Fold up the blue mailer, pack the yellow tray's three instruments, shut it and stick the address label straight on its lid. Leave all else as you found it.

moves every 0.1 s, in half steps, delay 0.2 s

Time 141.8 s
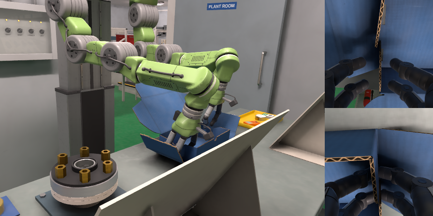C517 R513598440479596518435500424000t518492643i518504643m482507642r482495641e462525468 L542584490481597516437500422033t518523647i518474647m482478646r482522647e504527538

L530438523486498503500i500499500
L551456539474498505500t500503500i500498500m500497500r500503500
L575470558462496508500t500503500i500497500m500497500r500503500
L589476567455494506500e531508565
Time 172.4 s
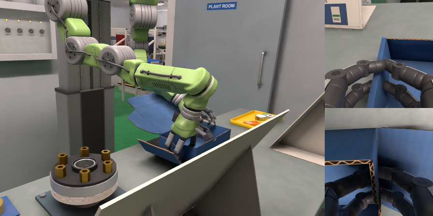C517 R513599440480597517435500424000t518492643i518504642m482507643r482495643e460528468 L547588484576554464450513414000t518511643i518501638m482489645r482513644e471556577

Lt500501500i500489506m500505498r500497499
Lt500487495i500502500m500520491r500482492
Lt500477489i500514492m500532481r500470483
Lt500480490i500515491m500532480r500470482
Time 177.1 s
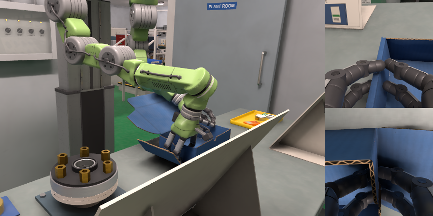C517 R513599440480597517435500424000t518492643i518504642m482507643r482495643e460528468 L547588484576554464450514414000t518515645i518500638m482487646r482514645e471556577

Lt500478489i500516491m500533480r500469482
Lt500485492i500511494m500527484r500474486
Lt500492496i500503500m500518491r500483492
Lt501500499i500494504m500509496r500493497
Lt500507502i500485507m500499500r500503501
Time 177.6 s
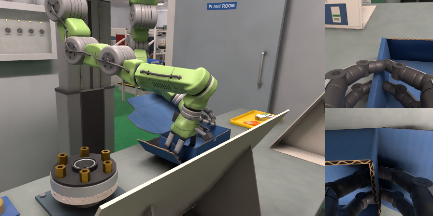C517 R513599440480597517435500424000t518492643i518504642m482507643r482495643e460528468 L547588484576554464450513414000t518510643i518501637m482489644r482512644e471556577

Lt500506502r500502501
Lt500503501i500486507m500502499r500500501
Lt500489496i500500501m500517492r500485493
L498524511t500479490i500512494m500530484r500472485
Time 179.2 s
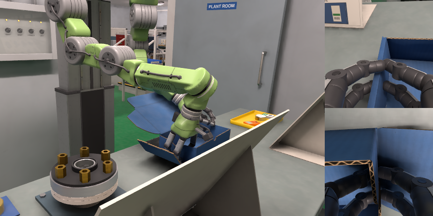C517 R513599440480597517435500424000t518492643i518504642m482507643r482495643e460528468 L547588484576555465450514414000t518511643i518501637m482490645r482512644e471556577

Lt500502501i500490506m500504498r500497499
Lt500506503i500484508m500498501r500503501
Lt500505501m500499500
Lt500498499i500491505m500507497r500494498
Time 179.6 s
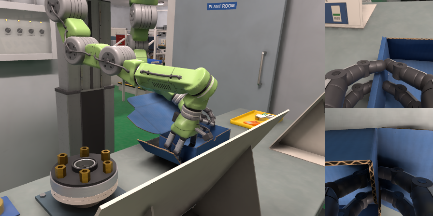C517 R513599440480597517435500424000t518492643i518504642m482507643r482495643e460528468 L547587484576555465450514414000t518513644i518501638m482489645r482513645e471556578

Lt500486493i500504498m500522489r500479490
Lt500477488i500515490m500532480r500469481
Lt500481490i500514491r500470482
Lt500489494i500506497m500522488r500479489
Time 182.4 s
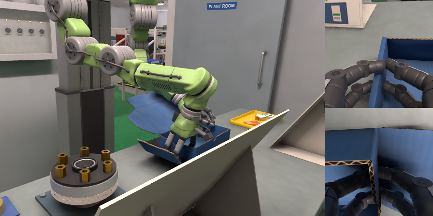C517 R513599440480597517435500424000t518492643i518504642m482507643r482495643e460528468 L547587484576555465450514414000t518515645i518501638m482488645r482513645e471556577

Lt500478488i500516491m500532480r500470482
Lt500486493i500509496m500525486r500478488
Lt500493497i500501501m500515492r500487494
Lt500500501i500492506m500506498r500497499
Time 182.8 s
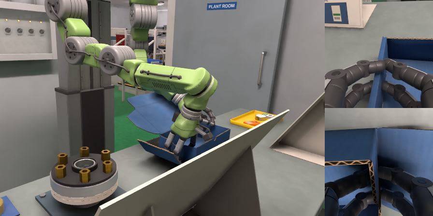C517 R513599440480597517435500424000t518492643i518504642m482507643r482495643e460528468 L547587484576555465450514414000t518511643i518501637m482490644r482510643e471556577

Lt500505502i500484508m500498501r500505502
hold
Lt500501500i500488506m500502499r500501500
Lt500489495i500501500m500518491r500484492
Lt500479489i500513493m500530482r500471484
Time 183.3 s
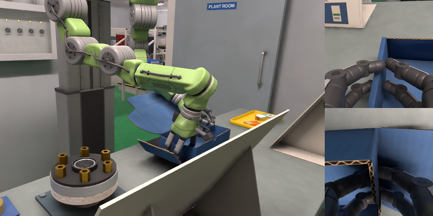C517 R513599440480597517435500424000t518491643i518504642m482507643r482495643e460528468 L547587484576555465450514414000t519516645i518500638m482487646r482514645e471556577

Lt500480489i500515491m500531480r500472483
Lt500486493i500509496m500524486r500479489
Lt500493497i500501501m500515493r500488495
Lt500500501i500492505m500506497r500497499
Lt500506502i500484508m500498501r500505502
hold
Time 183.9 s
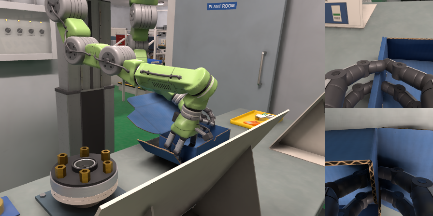C517 R513599440480597517435500424000t518492643i518504642m482507643r482495643e460528468 L547587484576555465450514414000t519511644i518501637m482490644r482510643e471556577

Lt500501500i500488506m500502499r500500501
Lt500488495i500501501m500518492r500484493
Lt500479489i500513493m500530482r500472484
Lt500480490i500515492m500531481r500472483
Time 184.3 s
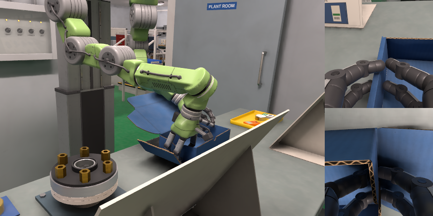C517 R513599440480597517435500424000t518492643i518504642m482507643r482495643e460528468 L547587484576555465450514414000t519515645i518500638m482488645r482513645e471556577

Lt500486493i500509496m500524486r500478488
Lt500493497i500501501m500515492r500487494
Lt500501500i500492505m500506497r500497499
Lt500506502i500484508m500498501r500505502
hold
Lt500500501i500489506m500504498r500499499
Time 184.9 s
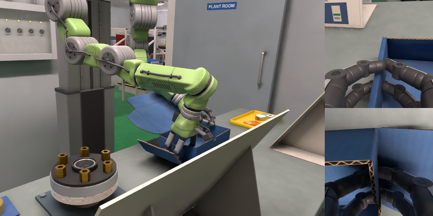C517 R513599440480597517435500424000t518492643i518504642m482507643r482495643e460528468 L547587484576555465450514414000t519512644i518501637m482490645r482510644e471556578

Lt500487495i500502500m500519491r500483492
Lt500478488i500514492m500531481r500471483
Lt500481489i500514492r500473484
Lt500489494i500506498m500521489r500482491
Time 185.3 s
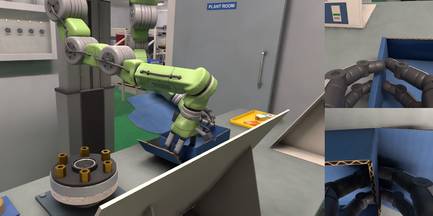C517 R513599440480597517435500424000t518492643i518504642m482507643r482495643e460528468 L547587484576555465450514414000t519512644i518501638m482489645r482511643e471556577

Lt500496498i500497503m500511495r500491497
Lt500503501i500488507m500502499r500501501
Lt500505502i500484508m500498501r500505502
hold
Lt500497499i500492505m500507497r500495498
Lt500485494i500505499m500522489r500480491
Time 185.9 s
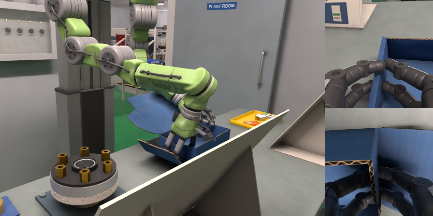C517 R513599440480597517435500424000t518492643i518504642m482507643r482495643e460528468 L547587484576555465450514414000t519514645i518501638m482488645r482512644e471556577

Lt500477488i500516491m500532480r500470482
Lt500484492i500511495m500527485r500476487
Lt500491496i500503500m500517491r500486493
Lt500498499i500494504m500508496r500495498
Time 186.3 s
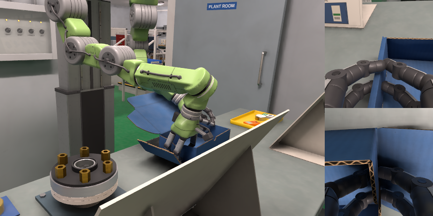C517 R513599440480597517435500424000t518492643i518504642m482507643r482495643e460528468 L547587484576555465450514414000t519511644i518501637m482490644r482510643e471556577

Lt500505502i500485508m500498501r500505502
hold
Lm500499500
Lt500491496i500499502m500515493r500487495
Lt500480490i500511494m500528484r500473486
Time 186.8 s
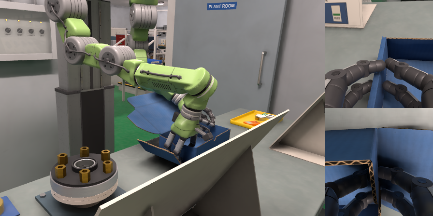C517 R513599440480597517435500424000t518492643i518504642m482507643r482495643e460528468 L547587484576555465450514414000t519515646i518501638m482487646r482514645e471556578

Lt500479488i500516490m500531480r500471482
Lt500486493i500509496m500523487r500479489
Lt500494497i500500501m500514493r500488494
Lt500501500i500491505m500505498r500498499
Lt500505502i500484508m500498501r500505502
hold
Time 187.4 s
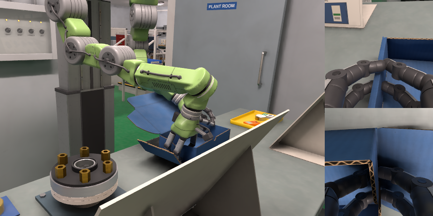C517 R513599440480597517435500424000t518492643i518504642m482507643r482495643e460528468 L547587484576555465450514414000t519511644i518501637m482490644r482510644e471556578

Lt500502501i500486507m500501500r500501501
L500512506t500493497i500497503m500512495r500489496
L503506507501502504500t500483492i500508496m500525487r500476488
L503500507500504504500t500488495i500504500m500519491r500483492
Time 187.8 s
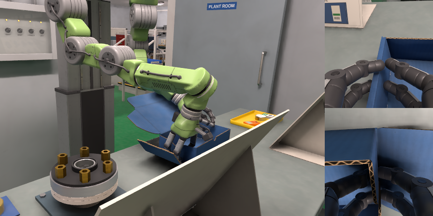C517 R513599440480597517435500424000t518491643i518504642m482507643r482495643e460528468 L547587484576555465450514414000t519516646i518500638m482487646r482515645e471556577

L501494508500504504500t500493497i500500501m500514493r500488494
L501490508499504503500t500495497i500498502m500511494r500489495
L503486507497504503500t500499500i500491505m500504498r500495498
L505486507497506503500t500507502i500482507m500493501r500503501
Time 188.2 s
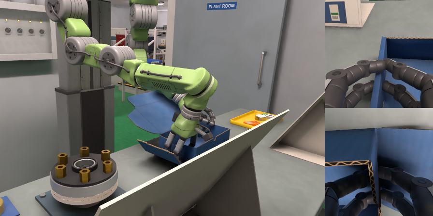C517 R513599440480597517435500424000t518491643i518504642m482507643r482495643e460528468 L547587485574557463448513416000t519511644i518501638m482491644r482512644e470555579

L507490508496512501500t500509503i500481507m500489503r500505501
L507494508494516500500t500510502i500485504m500487503r500505501
L510498509494516500500t500505501m500492502r500503501
L510500509494516502500r500501500
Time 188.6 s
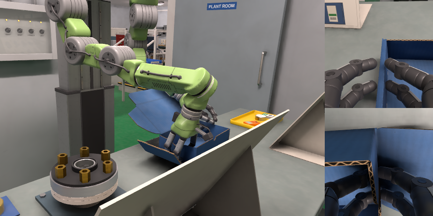C517 R513599440480597517435500424000t518492643i518504642m482507643r482495643e460528468 L547585486570557458443510418015t519517646i518486645m482487645r482518646e469555581

L512500508496516501500i500499500
L512500508496512501500t500499500r500496499
L508500505498506501500r500494499
Li500501500r500491498
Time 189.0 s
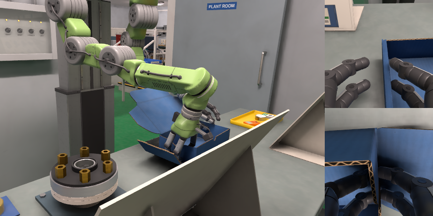C517 R513599440480597517435500424000t518492643i518504642m482507643r482495643e460528468 L549585488564556448434506425027t519522647i518479646m482480647r482526648e466554584

Lr500489498
Lr500487497
Lr500486497
Lr500485496
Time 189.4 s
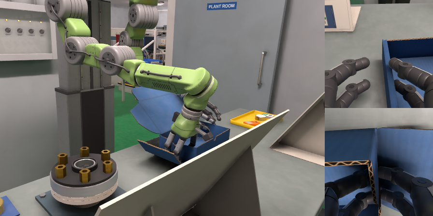C517 R513599440480597517435500424000t518492643i518504642m482507643r482495643e460528468 L549585488562556446432504427026t519521647i518479646m482479647r482528648e465554585

Lr500484496
L503500501505500496500r500483495
L503498501513496489500r500482495
L503498503519494482500r500481495
L503498503520494480500r500480494
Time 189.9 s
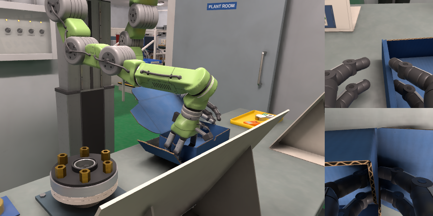C517 R513599440480597517435500424000t518491643i518504642m482507643r482495643e460528468 L549585488563556446432505427026t519521647i518479646m482479647r482527648e465554585

L506498504521494482500r500477494
L507502502521492482500r500473493
L510510498516494486500r500468492
L515518499512496491500r500462491
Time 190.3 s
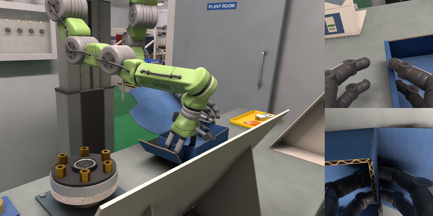C517 R513599440480597516435500424000t518492643i518504642m482507643r482495643e461528468 L548584489571555455436521426025t519521647i518480646m482479647r482533648e467554584

L515518501r500458489
Lr500454487
Lr500451485
Lr500449483
